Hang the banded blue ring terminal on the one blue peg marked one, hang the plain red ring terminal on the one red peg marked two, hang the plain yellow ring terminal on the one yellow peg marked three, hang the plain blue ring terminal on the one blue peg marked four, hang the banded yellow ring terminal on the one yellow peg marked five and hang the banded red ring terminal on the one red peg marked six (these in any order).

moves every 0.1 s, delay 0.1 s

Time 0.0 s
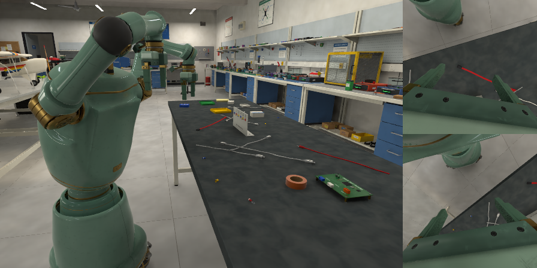C517 R457527491500600499530501595110e443485421 L483548576500600500531500595110e421482613

hold
R499498500 L499498500
R499494500e497494501 L499494500e498493498
R498490501e494488501 L499489500e497486497
R497485501500500499500e491483501 L498485501500500499500e498480498
R498481500e490479502 L498481501e498477499
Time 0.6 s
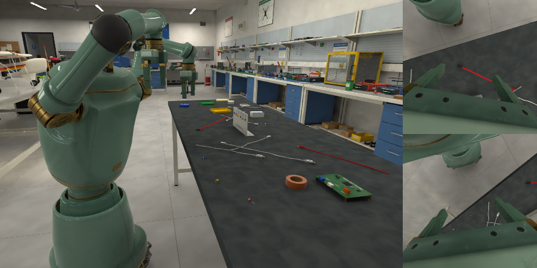C517 R457525491500600499531501595110e442483422 L483545576500600500531500595110e420479612

R499477500e489476502 L498477500e498474499
R499474500e488475503 L499474500e498473498
R499473500e488474504 L500473500e498473498
R499476500e489476503 L499476500e499475500
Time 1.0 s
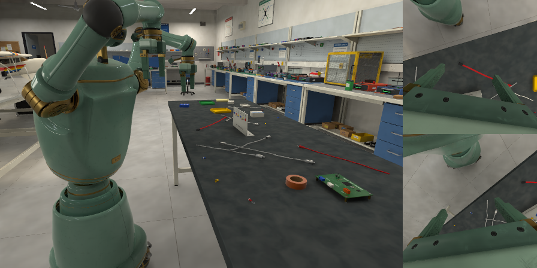C517 R456515491501600499530501595110e437473423 L482536576501600500531500595110e419469611

R499478500e491478503 L499478500e500477501
R499479500e491478503 L500479500e500477501
R500478500e491477503 L500478500e500477500
R500479500e492479503 L499479500e500478501
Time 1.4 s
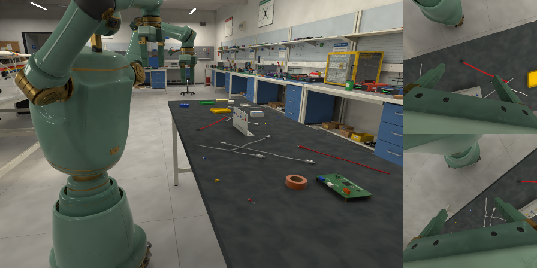C517 R456505491500600499530501595110e433463424 L482526576501600500531500595110e419459611

R500480500e493479503 L499480500e500478501
R499479500e492478503 L500479500e500477501
R499478500e492478503 L500478500e500477501
R500477500e493478503 L500477500e500477500
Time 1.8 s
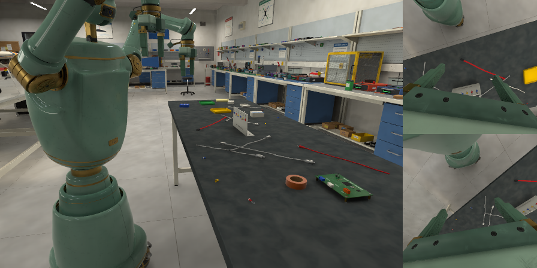C517 R456497491500600499531501595110e430454425 L482518576501600500531500595110e419449611

R500478500e493478503 L500478500e500477500
R500478500e493478503 L500478500e500477500
R500479500e493478503 L499479500e500478501
R500478500e493478503 L499478499e500478501
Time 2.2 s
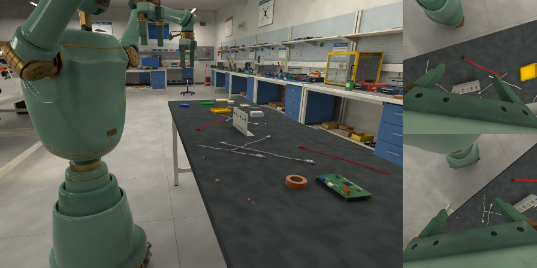C517 R456488491500600499530501595110e427445426 L482509576501600500531500595110e420439611

R499479500e494479503 L500479499e501478501
R500479500e494478503 L500479500e501478500
R500478500e494478503 L500478500e500478500
R500478500e494478503 L500478500e500478500
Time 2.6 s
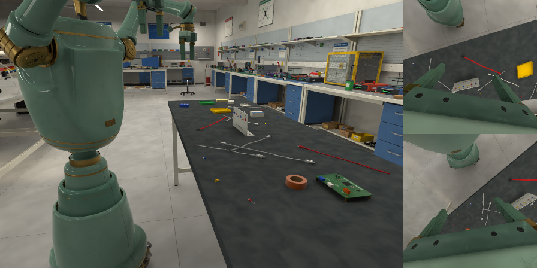C517 R456479491501600499531501595110e424436428 L482500576501600500531500595110e420430611

R500478500e494478503 L500478500e500477500
R500479500e495478503 L500478500e501478500
R500479500e495479502 L500479500e501478500
R500478500e495478503 L500478499e501478499
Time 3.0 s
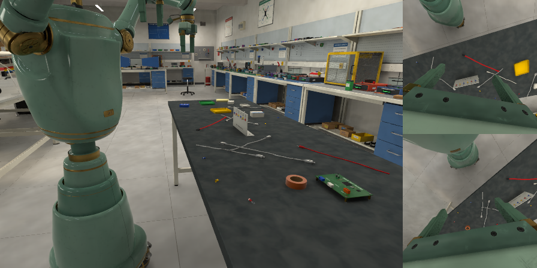C517 R456470491501600499531501595110e422427429 L483491576501600500531500595110e420421611

R500479500e495478503 L500478499e501478499
R500482500e497480501 L500482500e502480501
R500486499e499483500 L500487500500500500500e503482502
R501491500e499489500 L500491500e503488501
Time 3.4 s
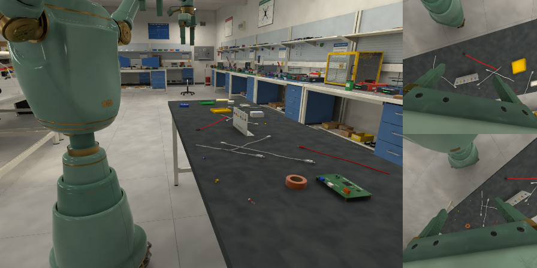C517 R457461491500600499531501595110e420418430 L483482576501600500531500595110e421412611

R501496500e499495500
hold
hold
hold
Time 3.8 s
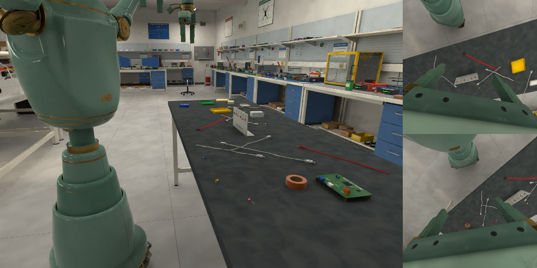C517 R457460491500600499530501595110e420415430 L483480576500600500531500595110e421409611

hold
L501499501500499500500
L507500506500496499500e503506505
L514501514499490497500e505513513
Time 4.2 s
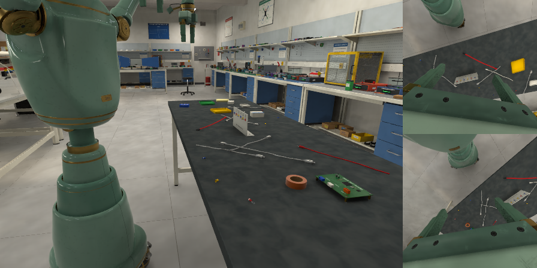C517 R457459491501600499531501595110e420415430 L483480577501600500530500596110e421409611

L522504523499483495500e506521520
L528507532498477494500e508529524
L533513541498471493500e510538528
L536520549498465493500e511546530
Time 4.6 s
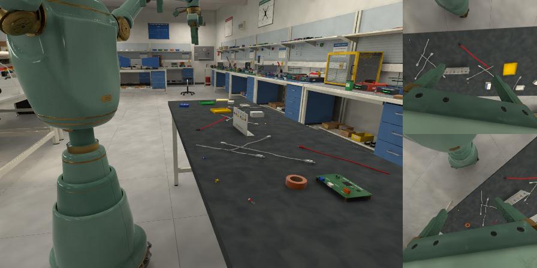C517 R457459491501600499531501595110e420415430 L493483587507600498503501600110e424417619

L535529556497460493500e511553529
R499500500500500501500 L531539560497456495500e510559526
L525549561498453496500e509564522
L517558559499452498500e509566516
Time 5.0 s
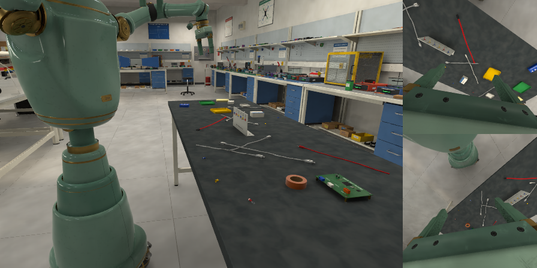C517 R457459491500600499531501595110e420415430 L507497611515599501447507585110e429438630

L508563553500454500500e507565510
L500565546501457502500e505560504
L494562537502462503500e503552500
L491555528503468503500e503544497
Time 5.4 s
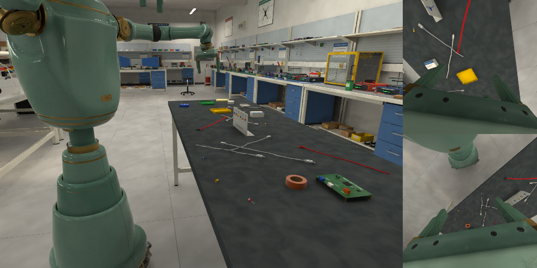C517 R457459491500600499531501595110e420415430 L509523632509599508407506536110e431465635

L489546520503475503500e501537496
L491533512503483502500
L494519507502490502500
L498506502
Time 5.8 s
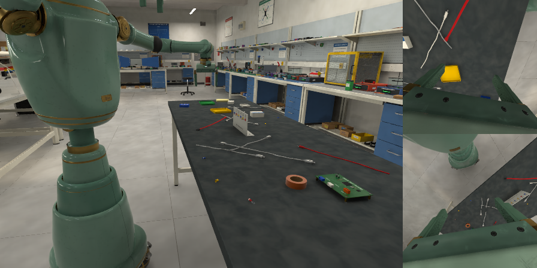C517 R457459491500600499531501595110e420415430 L505541639501599513400500504110e432480634

L499500500501499500500
hold
hold
R500499500
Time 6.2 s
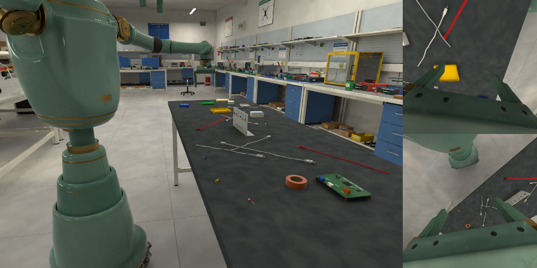C517 R457459491500600499531501595110e420415430 L504541639500599514400500502110e432481633

L500500500
hold
L499499500
hold
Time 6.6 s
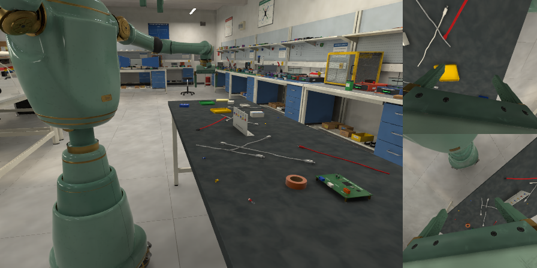C517 R457459491500600499531501595110e420415430 L504542639500599514400500502110e432481633

hold
hold
R499500500
R499502502502499500500
R498505506504499502500
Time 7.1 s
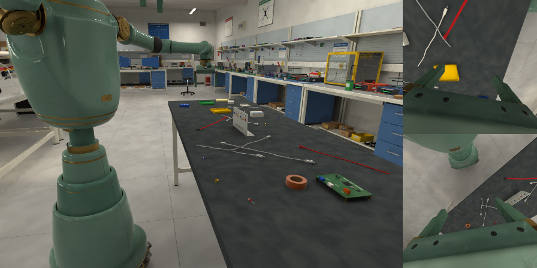C517 R457459491500600499530501595110e420415430 L504541639500599514400500502110e432481634

R497508510505499504500
R495512515507498505500e508509500
R493514520510497506500e509512498
R491515525513497508500e512517497
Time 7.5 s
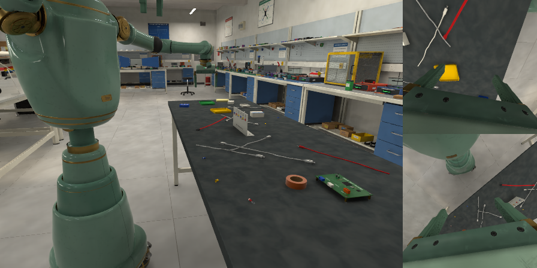C517 R456464496494600508528494596110e423418430 L504541639500599514400500502110e432481634

R488516530516498510500e515523496
R485515534519499512500e517527496
R482513537521500514500e517531495
R478508541524501517500e517534495
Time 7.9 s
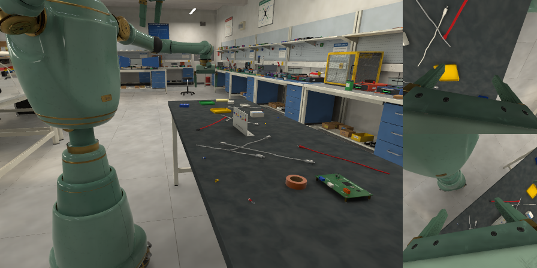C517 R450470510479593530528476593110e428427429 L504541639500599514400500502110e432481634

R476502543525503520500e517539496
R475494544527505523500e516543496
R476486543528507527500e515549497
R480476541529510532500e513552499
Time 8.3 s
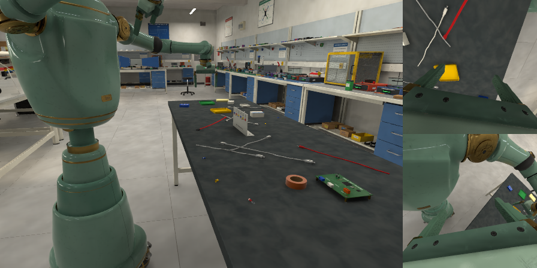C517 R440470528457566561543455578110e435442428 L504541639500599514400500502110e432481634

R487467535529512536500e510557500
R495460529528514541500e506560500
R506458521526515545500e502561503
R519459512525515549500e497565504
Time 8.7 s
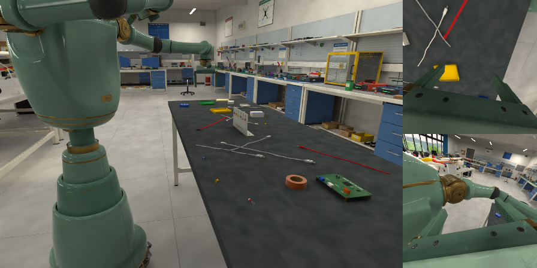C517 R436457542450511586578462550110e440464428 L504541639500599514400500502110e432481634

R532465503522515553500e491567505
R542478494520513558500e485568507
R548495487517510561500e478568507
R552518485513509561500e473566506
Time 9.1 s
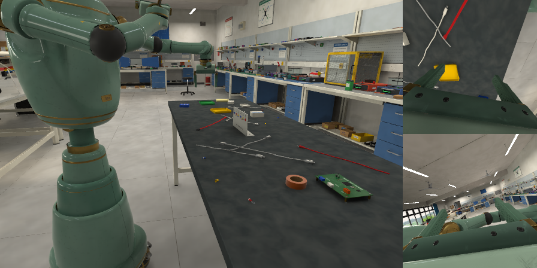C517 R449444543483456588593522529110e437489430 L504541639500599514400500502110e432481634

R552540487506510557500e471556504
R548560492497512551500e473543500
R540570496487512541500e479528497
R532576497479511533500e485518496
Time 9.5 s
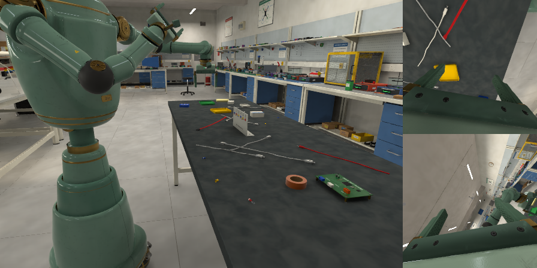C517 R470462539533459585556581517110e426511431 L504541639500599514400500502110e432481634

R522580497473509527500e490511497
R514580495470507522500e494506498
R507578492468503519500e497503500
R500576488467500517500e498502502
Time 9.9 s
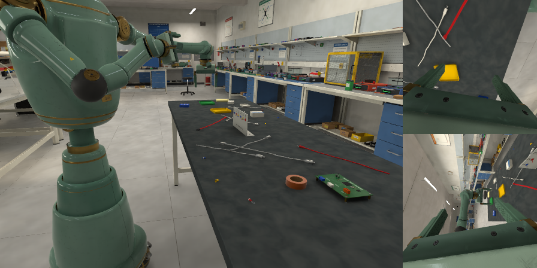C517 R479495537550509586523595478110e421517430 L504541639500599514400500502110e432481634

R493573484466497515500e500502503
R489568480466494513500e501501504
R485563477467492512500e502500506
R482555474468490511500e502499506
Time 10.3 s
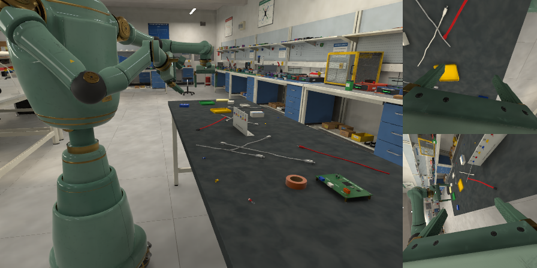C517 R476525530539556573507577437110e420518431 L504541639500599514400500502110e432481634

R480549471470487510500e503499507
R480541470472485509500e503499507
R481534470474484508500e503500508
R482528469475483507500e502499508
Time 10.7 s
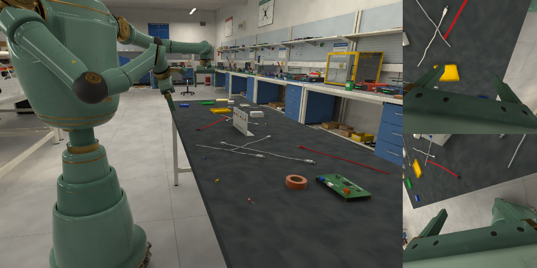C517 R468544518518586548514547413110e421519433 L504541639500599514400500502110e432481634

R484523470478483506500e502499507
R486518472481483506500e502499506
R488515473482483505500e502500506
R491511474484483504500e502499506
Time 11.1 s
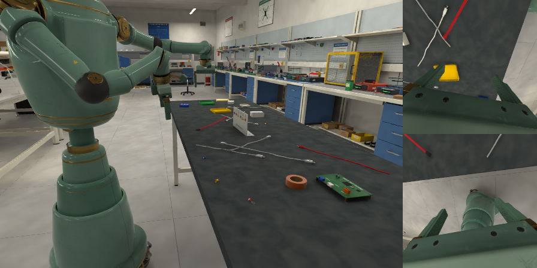C517 R461554506501597523534521408110e421519435 L504541639500599514400500502110e432481634

R493508477486484504500e502499505
R496506480488485504500e502499505
R498505483490487503500e502500505
R499503485492488502500e501500504
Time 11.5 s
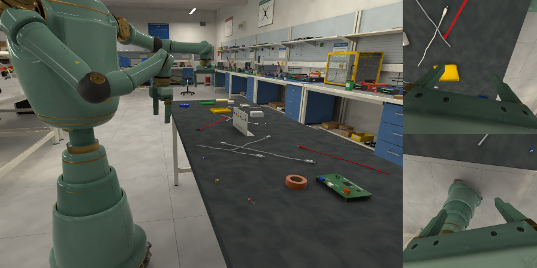C517 R458557497492600503553507416110e421519437 L504541639500599514400500502110e432481634

R498503487493490502500e500500503
R499502490494492502500e501499502
R500501492496493501500e501499502
R500500495497495501500e500499501
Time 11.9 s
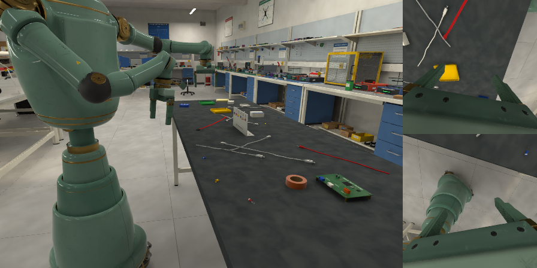C517 R458559492490599493564501424110e421519439 L504541639500599514400500502110e432481634

R500500497
R500500499499499500500
hold
hold
